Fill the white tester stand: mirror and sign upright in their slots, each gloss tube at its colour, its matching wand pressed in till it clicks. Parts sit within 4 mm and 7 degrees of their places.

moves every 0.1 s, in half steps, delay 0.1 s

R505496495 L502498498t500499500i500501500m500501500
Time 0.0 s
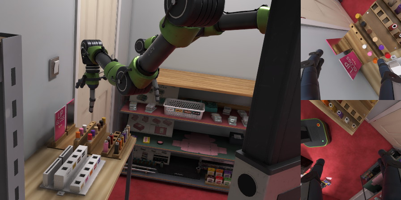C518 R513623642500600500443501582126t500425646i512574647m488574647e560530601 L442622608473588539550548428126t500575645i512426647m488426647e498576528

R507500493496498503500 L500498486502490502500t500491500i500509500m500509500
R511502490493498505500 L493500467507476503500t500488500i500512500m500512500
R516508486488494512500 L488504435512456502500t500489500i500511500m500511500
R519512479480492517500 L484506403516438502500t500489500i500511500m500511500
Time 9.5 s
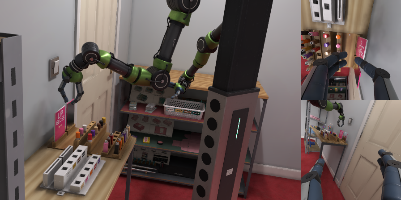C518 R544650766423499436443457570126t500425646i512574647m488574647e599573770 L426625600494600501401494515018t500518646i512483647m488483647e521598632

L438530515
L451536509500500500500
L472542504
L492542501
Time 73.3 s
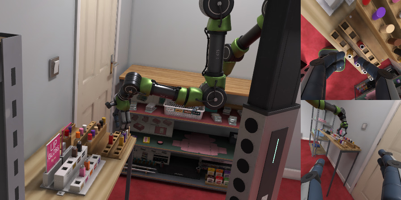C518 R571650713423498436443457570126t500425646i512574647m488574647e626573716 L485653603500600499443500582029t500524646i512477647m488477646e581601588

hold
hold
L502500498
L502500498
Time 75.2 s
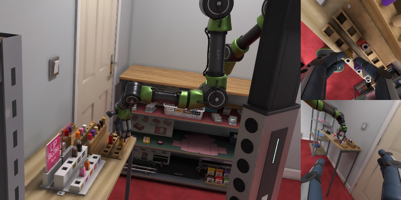C518 R571650712423499436443457570126t500425646i512574647m488574647e626573716 L486663604500600501443499582025t500521645i512479647m488479646e582600588

Lt500501500
Lt500497500i500504500m500503500
Lt500494500i500505500m500504500
Lt500495500i500505500m500504500
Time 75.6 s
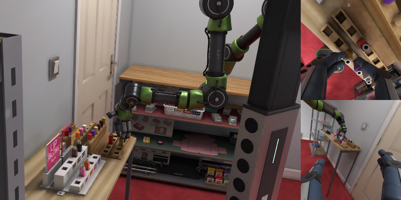C518 R571650712423498436443457570126t500425646i512574647m488574647e626573716 L486664604500600501443499582022t500520645i512481647m488480646e582600588

Lt500495500i500505500m500504500
Lt500495500i500505500m500504500
Lt500499500i500501500m500505500
Lt500496498i500503498m500502499
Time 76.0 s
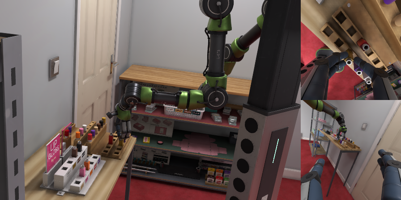C518 R571650712423498436443457570126t500425646i512574647m488574647e626573716 L486664604500600501443499582014t500515646i512485647m488483647e582600588

Lt500490495i500508496m500507497
Lt500485493i500511495m500509496
Lt500489496i500509497m500508497
L500496498t500490496m500508497
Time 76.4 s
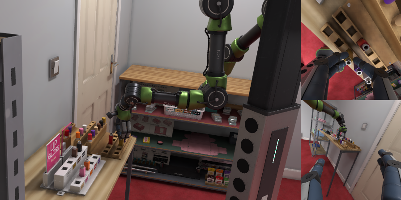C518 R571650712423498436443457570126t500425646i512574647m488574647e626573716 L486664604500600501443499582011t500514645i512486646m488484646e582600588

L500476498i500509497m500509497
L499456492
L496444470t500489496i500510497
L488446443
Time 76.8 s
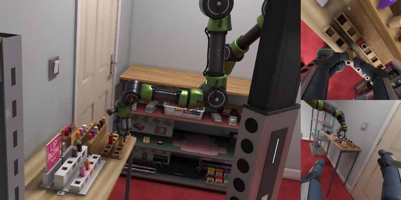C518 R571650712423498436443457570126t500425646i512574647m488574647e626573716 L485659603500600501443499582011t500514645i512486646m488484646e582600588

L476456417m500510496
L463468398t500488495i500510496
L453476390500500502500t500487494i500511495m500511495
L448478390t500486494i500512495m500512495
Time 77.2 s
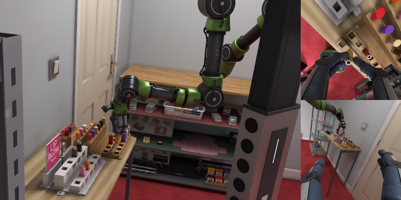C518 R571650713423498436443457570126t500425646i512574647m488574647e626573716 L480652589499600501443499582011t500514645i512487647m488484646e577601589

L444478393498500502500
L440478394498500502500
L440478394
L438478396498500502500
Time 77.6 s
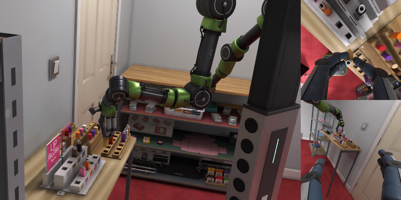C518 R571650712423499436443457570126t500425646i512574647m488574647e626573716 L470648569498600501443498582011t500513644i512487646m488485646e563601586

L437478398499500504500
L435478398
L433478401
L429478405500500502500
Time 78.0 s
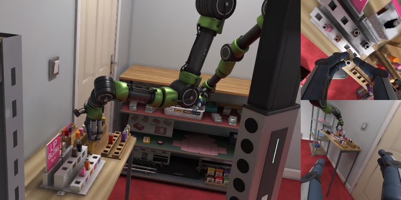C518 R571650712423499436443457570126t500425646i512574647m488574647e626573716 L458645551496600501443497582011t500513644i512487646m488485646e548598577

L431488415
L437500428
L457518452498500502500
L476530473
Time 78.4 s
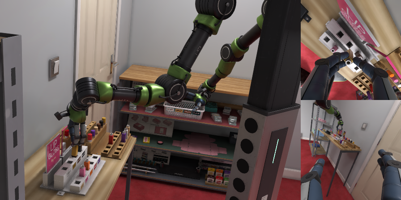C518 R571650712423499436443457570126t500425646i512574647m488574647e626573716 L445644536496600502443496582011t500513644i512487646m488485646e533592566

L495526491
L502512498
hold
L502500500
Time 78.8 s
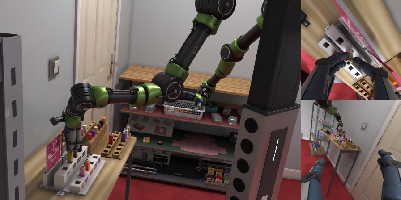C518 R571650712423499436443457570126t500425646i512574647m488574647e626573716 L443648534495600501443496582011t500513644i512487646m488485646e529589564

hold
hold
hold
hold
hold
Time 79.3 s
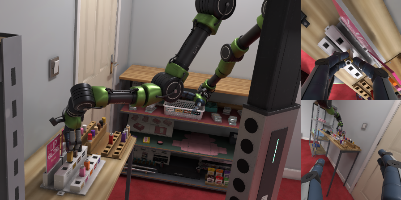C518 R571650712423499436443457570126t500425646i512574647m488574647e626573716 L443648534495600501443496582011t500513644i512487646m488485646e529589564

L506496501
L506496501
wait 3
L502500502500498500500
L502502502502492500500
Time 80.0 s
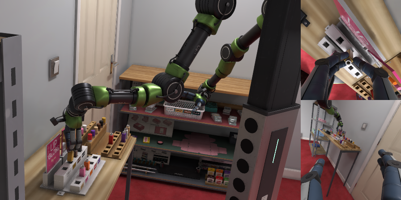C518 R571650712423499436443457570126t500425646i512574647m488574647e626573716 L443648534495600501443496582011t500513644i512487646m488485646e530590564

L501504504502490500500
L502508502
L502510500
L502512500
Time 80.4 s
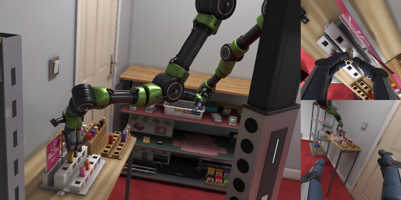C518 R571650712423499436443457570126t500425646i512574647m488574647e626573716 L443649535495600502439496579011t500513644i512487646m488485646e530590564

L502510500
L502510500
L502512500
L502512500
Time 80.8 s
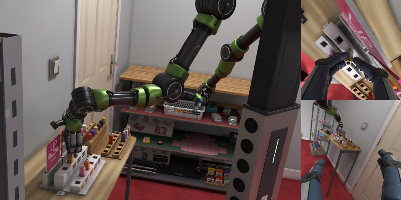C518 R571650712423499436443457570126t500425646i512574647m488574647e626573716 L443651535495600502439496579011t500513644i512487646m488485646e530590564

L502512500
L502510500t500487495m500513495
L502510500
L504512499
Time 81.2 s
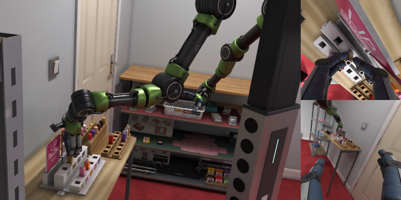C518 R571650712423499436443457570126t500425646i512574647m488574647e626573716 L443654535495600502439496579011t500513644i512487646m488485646e530590564

L504510499
hold
hold
hold
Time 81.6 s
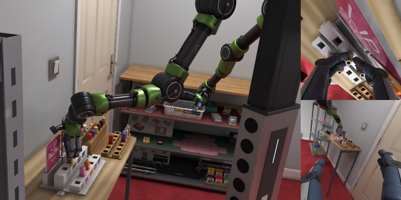C518 R571650712423499436443457570126t500425646i512574647m488574647e626573716 L443655534495600502439496579012t500515645i512487646m488485646e529589564

Lt500493498i500507498m500507498
Lt500499500i500501500m500501500
Lt500501500i500499500m500499500
Lt500502500i500497500m500497500
Lt500503500i500496500m500496500
Lt500507500i500492500m500493500
Lt500508500i500492500m500495500
Lt500505500i500495500m500497500
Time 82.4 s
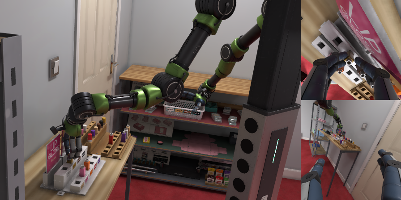C518 R571650712423499436443457570126t500425646i512574647m488574647e626573716 L443656535495600502439496579020t500518645i512482647m488481646e529589564

hold
L502498500
L502488500
L504464497
L511444508
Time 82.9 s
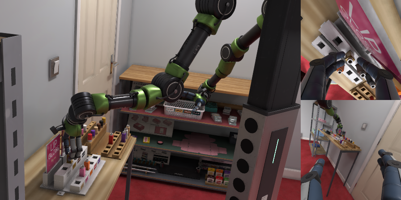C518 R571650712423499436443457570126t500425646i512574647m488574647e626573716 L443656535495600502439496579029t500524645i512478647m488478646e529589564

L525438531
L536450564
L546472592500502498500
L549492612
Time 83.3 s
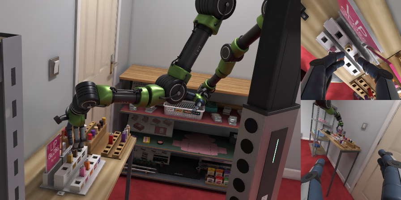C518 R571650712423499436443457570126t500425646i512574647m488574647e626573716 L446646539495600501439496579029t500524645i512478647m488478646e534593568

L550504620500504498500
L550510620500502498500
L552510620499502496500
L552510620501502496500
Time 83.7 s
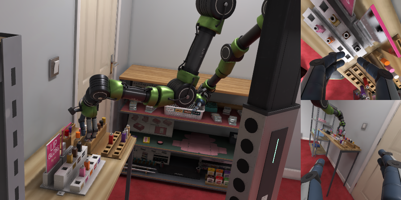C518 R571650712423499436443457570126t500425646i512574647m488574647e626573716 L454646560496600500441497580029t500524645i512478647m488478646e546598579

L552510620501504496500
L552510620
L552510618
L549512616500502498500
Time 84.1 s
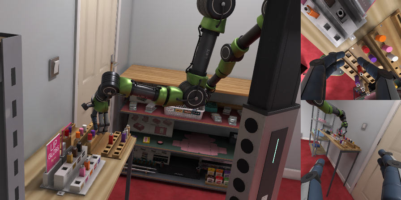C518 R571650712423499436443457570126t500425646i512574647m488574647e626573716 L463648582499600500442499581029t500524645i512478647m488478646e559601586

L547520610
L540530591
L527540559502502500500
L515538530
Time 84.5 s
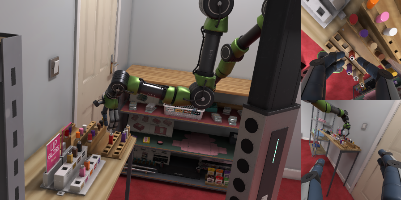C518 R571650713423498436443457570126t500425646i512574647m488574647e626573716 L472651602500600499443500582029t500524645i512478647m488478646e568601588

L505526509
L502512502
hold
hold
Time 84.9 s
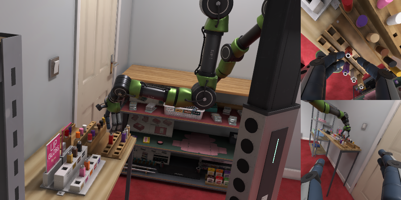C518 R571650712423499436443457570126t500425646i512574647m488574647e626573716 L473657606500600500443500582029t500524645i512478647m488478646e570601588

hold
hold
hold
L499500496
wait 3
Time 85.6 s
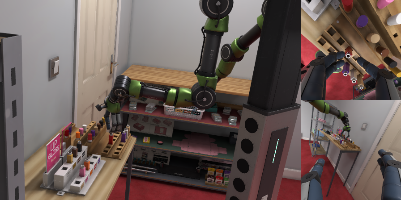C518 R571650712423499436443457570126t500425646i512574647m488574647e626573716 L473657606500600500443500582029t500524645i512478647m488478646e570601588

L502512500
L502526500500498500500m500499500
L502536500t500496499i500503499m500502500
L502534498t500498500i500502500
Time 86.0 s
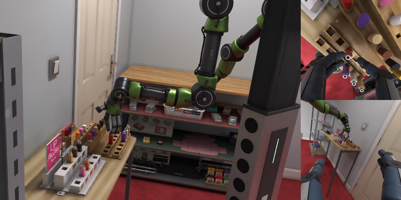C518 R571650712423499436443457570126t500425646i512574647m488574647e626573716 L473660606500600500443500582029t500524645i512478647m488478646e570601588

L502522498t500496499i500503499
Lt500500501i500500501
hold
Lt500497501i500503501m500503501
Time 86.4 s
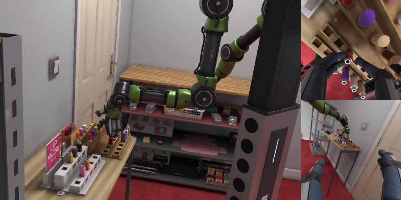C518 R571650712423499436443457570126t500425646i512574647m488574647e626573716 L473664606500600500443500582024t500521646i512479647m488480646e570601588

Lt500495500i500505500m500504501
Lt500494500i500506500
Lt500494500i500506500m500506500
Lt500494500i500506500m500506500
Lt500500499i500501499m500503499
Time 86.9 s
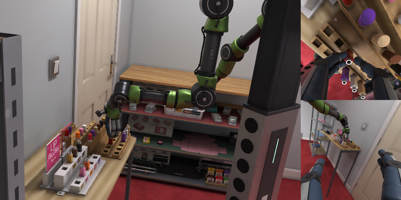C518 R571650712423499436443457570126t500425646i512574647m488574647e626573716 L473664606500600500443500582015t500516646i512484647m488483647e570601588

Lt500493497i500506498m500505498
Lt500487494i500510496m500510496
L500496498t500482492i500513495m500512495
L500476498m500513495
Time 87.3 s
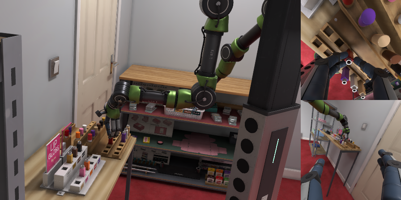C518 R571650712423499436443457570126t500425646i512574647m488574647e626573716 L473664606500600500443500582012t500515645i512485647m488485647e570601588

L499454492i500514494
L493446465
L486450433t500485494
L478462402
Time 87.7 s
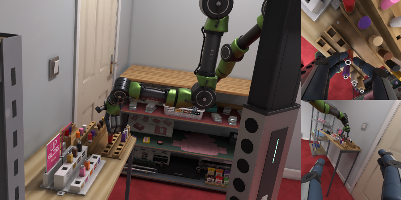C518 R571650712423498436443457570126t500425646i512574647m488574647e626573716 L473658604500600500443500582011t500513645i512486647m488485647e569601588

L473474383498500498500
L471482373
L469484369
L471486371498500498500
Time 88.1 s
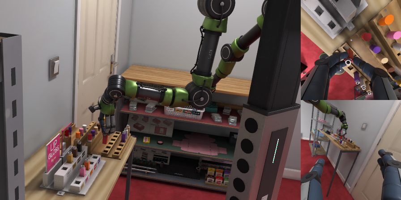C518 R571650712423498436443457570126t500425646i512574647m488574647e626573716 L468652585500600500443500582011t500513645i512486647m488485647e563601587

L471486371496500499500
L474494376
L476502388496500499500
L482520422
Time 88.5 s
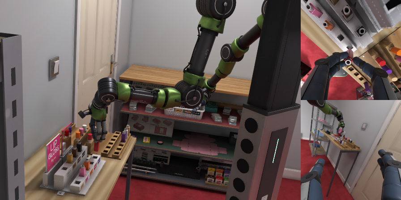C518 R571650712423499436443457570126t500425646i512574647m488574647e626573716 L462650562501600499443501582011t500513645i512486647m488485647e552600581

L491532455
L497528482
L501514494
hold
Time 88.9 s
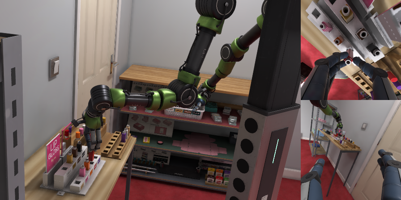C518 R571650712423499436443457570126t500425646i512574647m488574647e626573716 L460655551502600498443503582011t500513645i512486647m488485647e546598576

L504500499
hold
hold
L502498500i500513495m500514494
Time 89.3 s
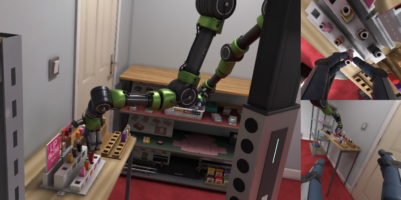C518 R571650712423499436443457570126t500425646i512574647m488574647e626573716 L460656551502600498443503582011t500513645i512486647m488485647e546598576

hold
hold
L502498502
hold
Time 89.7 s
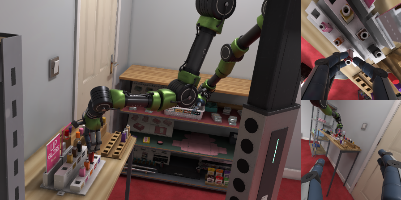C518 R571650712423499436443457570126t500425646i512574647m488574647e626573716 L460656551502600497443503582011t500513645i512486647m488485647e546598576

hold
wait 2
L504500499504502499500
L504502499506502499500
L502506500
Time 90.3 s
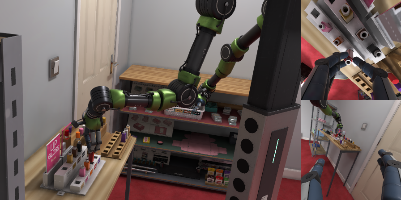C518 R571650712423499436443457570126t500425646i512574647m488574647e626573716 L460656551502600498443503582011t500513645i512486647m488485647e546598576

L502508500
L502510500
L502512500
L502512500
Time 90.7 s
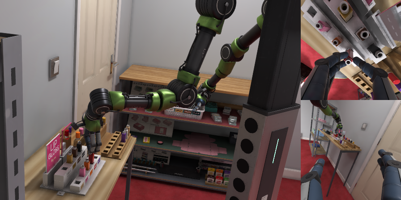C518 R571650712423499436443457570126t500425646i512574647m488574647e626573716 L460658551502600500443501582011t500513645i512486647m488485647e546598576

L502512500
L504512499
L504512499
L504512499
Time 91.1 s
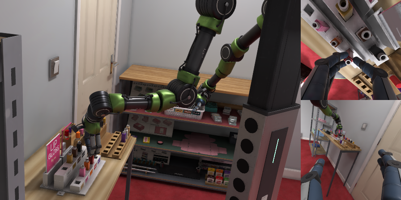C518 R571650712423499436443457570126t500425646i512574647m488574647e626573716 L460660551502600500443501582011t500513645i512486647m488485647e545598576

L502512500
L502512500
L502512500
hold
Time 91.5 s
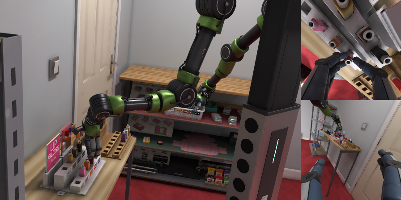C518 R571650712423499436443457570126t500425646i512574647m488574647e626573716 L460663551502600500443501582011t500513645i512486647m488485647e545598576

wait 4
L502500500
hold
hold
Lt500492497i500508497m500508497
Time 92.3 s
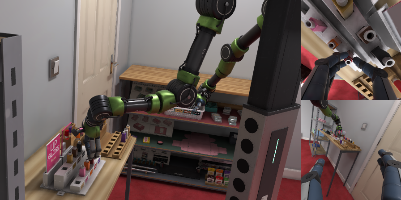C518 R571650712423499436443457570126t500425646i512574647m488574647e626573716 L460664551502600500443501582011t500514645i512486647m488485647e545598576

Lt500499500i500501500m500501500
Lt500501500i500499500m500499500
Lt500502500i500497500m500497500
Lt500503500i500496500m500496500
Lt500508500i500493500m500493500
L502500498t500508500i500493500m500493500
Lt500506500i500496500m500496500
Lm500499500
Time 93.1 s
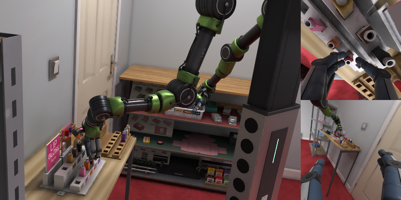C518 R571650712423499436443457570126t500425646i512574647m488574647e626573716 L460664551502600500443501582025t500521645i512479647m488478647e545598576

hold
L504486499
L504464501
L508444515
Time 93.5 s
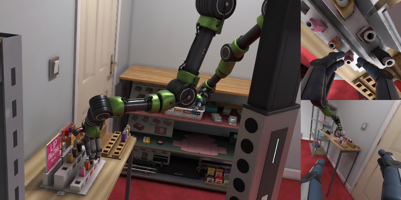C518 R571650712423499436443457570126t500425646i512574647m488574647e626573716 L460663551502600500443501582029t500524645i512477647m488477647e545598576

L520434542
L533442572
L547462598
L553480615
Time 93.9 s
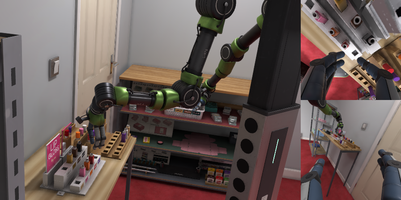C518 R571650712423499436443457570126t500425646i512574647m488574647e626573716 L463652560502600500443501582029t500524645i512477647m488477647e550599579

L556492621502500502500
L554494621
L554496621
L554496621502500502500
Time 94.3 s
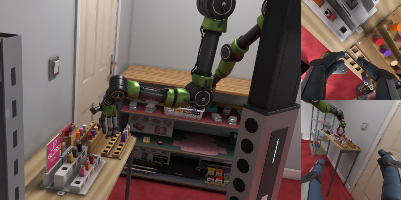C518 R571650712423498436443457570126t500425646i512574647m488574647e626573716 L473651582501600500443501582029t500524645i512477647m488477647e564601587

L556498621
L554502617
L551508612502500502500
L542520593
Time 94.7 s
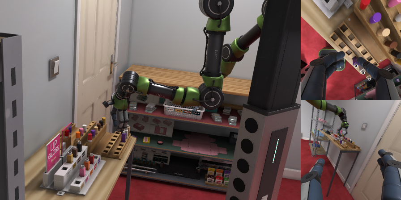C518 R571650712423498436443457570126t500425646i512574647m488574647e626573716 L482651604501600500443500582029t500524645i512477647m488477647e577601588

L529532560
L515536530
L505526509
L502512502
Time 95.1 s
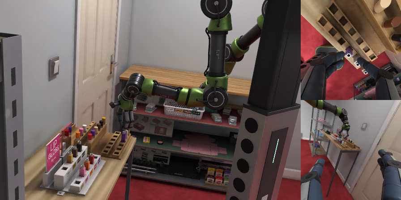C518 R571650713423498436443457570126t500425646i512574647m488574647e626573716 L487656614500600500443500582029t500524645i512477647m488477647e582600586

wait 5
L500500498
hold
hold
hold
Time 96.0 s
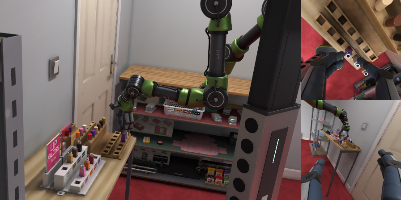C518 R571650712423498436443457570126t500425646i512574647m488574647e626573716 L487657614500600501443499582029t500524645i512477647m488477647e583600586

L502512498498500500500
L502526498i500501500m500501500
L502536498t500496499i500504499m500504499
L500534498t500498500i500502500m500502500
L500522500t500497499i500503499m500503499
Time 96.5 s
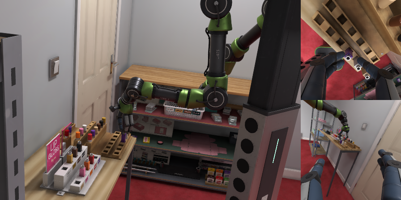C518 R571650712423498436443457570126t500425646i512574647m488574647e626573716 L487661614500600500443500582028t500523645i512478647m488478647e582600586

Lt500501500i500500501m500500501
Lt500500501i500500501m500499500
L502500498t500497501i500504500m500504500
Li500506500m500506500
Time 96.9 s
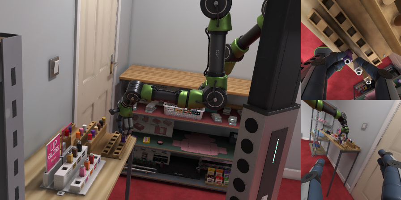C518 R571650712423499436443457570126t500425646i512574647m488574647e626573716 L487664615500600500443500582025t500522645i512479647m488480647e582600586

Lt500495500i500507499
Lt500494500i500506500m500505500
Lt500494500i500506500m500506500
Lt500500499i500501500m500503500
